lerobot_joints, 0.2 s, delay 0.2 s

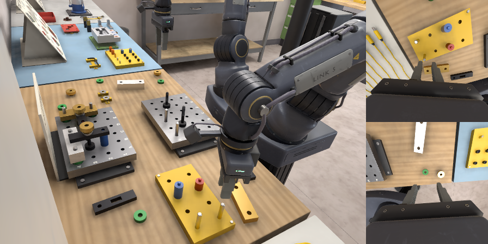R joints -7 -10 -27 115 -25 69 -12, 285 -381 173, 0 0 -100, 0 -100 0, 50. L joints 32 22 28 97 -33 65 -18, 448 326 115, 0 0 -100, -46 -89 0, 24. Torso joints 528. Base. Camera 733 600 540, -42 -70 -57, -88 46 8
{"right_j1.pos": -6.5, "right_j2.pos": -10.3, "right_j3.pos": -26.7, "right_j4.pos": 115.2, "right_j5.pos": -25.1, "right_j6.pos": 68.9, "right_j7.pos": -12.0, "right_grip.pos": 46, "left_j1.pos": 31.8, "left_j2.pos": 22.0, "left_j3.pos": 27.8, "left_j4.pos": 97.4, "left_j5.pos": -33.4, "left_j6.pos": 64.9, "left_j7.pos": -18.0, "left_grip.pos": 21, "t1.pos": 528.3, "forward.pos": 0.0, "left.pos": 0.0, "turn_left.pos": 0.0}

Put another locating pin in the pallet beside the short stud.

{"right_j1.pos": -6.5, "right_j2.pos": -10.3, "right_j3.pos": -26.7, "right_j4.pos": 115.2, "right_j5.pos": -25.2, "right_j6.pos": 68.9, "right_j7.pos": -12.0, "right_grip.pos": 46, "left_j1.pos": 32.7, "left_j2.pos": 24.8, "left_j3.pos": 26.0, "left_j4.pos": 98.7, "left_j5.pos": -35.7, "left_j6.pos": 60.5, "left_j7.pos": -17.8, "left_grip.pos": 21, "t1.pos": 528.3, "forward.pos": 0.2, "left.pos": -0.1, "turn_left.pos": 0.0}
